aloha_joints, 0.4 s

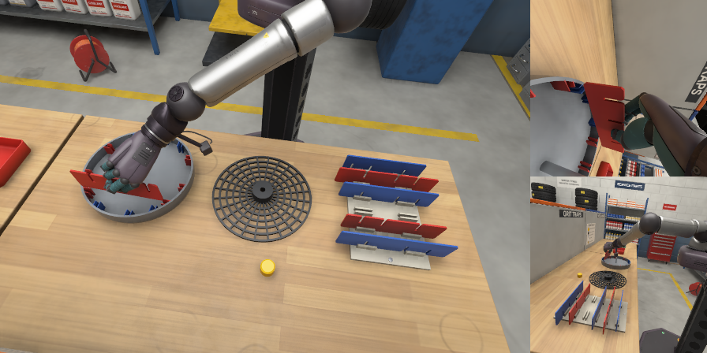R joints -42 89 -63 86 -16 -18 32, 715 -72 99, 30 -71 -64, 93 37 4, 0, tips 14 40 124, 23 55 125, 6 54 126, -10 43 56, -22 42 51. Torso joints 826. Base. Camera 893 352 630, -54 -22 -82, -45 89 5
[-0.737, 1.557, -1.106, 1.503, -0.284, -0.312, 0.565, 0.00, 0.014, 0.040, 0.124, 0.023, 0.055, 0.125, 0.006, 0.054, 0.126, -0.010, 0.043, 0.056, -0.022, 0.042, 0.051, 0.826, 0.000, 0.000, 0.000]

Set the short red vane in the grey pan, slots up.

[-0.739, 1.653, -1.119, 1.469, -0.219, -0.340, 0.554, 0.00, 0.016, 0.053, 0.119, 0.022, 0.049, 0.123, 0.006, 0.047, 0.122, -0.011, 0.042, 0.056, -0.022, 0.042, 0.051, 0.826, 0.000, 0.000, 0.000]
